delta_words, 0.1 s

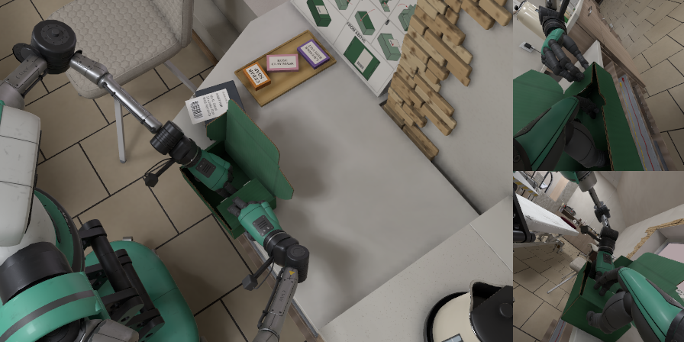R -94 1248 457, -30 86 40, -51 -50 70, 39, tips 15 21 125, 24 78 126, 6 72 124, -10 40 66, -21 39 60. L -157 1304 567, 14 98 17, -80 1 61, 71, tips 12 -6 124, 21 -95 125, 6 -88 125, -10 -41 62, -21 -40 56. Base. Camera 2041, -4 90 42, 100 5 0

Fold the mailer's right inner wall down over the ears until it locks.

R down 13 away 1 tipnear 9 ccw 1 tipright 6 close 4t500503500i500493499m500499501r499500500l501500499 L left 4 down 13 away 2 tipleft 1 close 2t503499500i503504501m500500500r500500501l500500501 B500500500
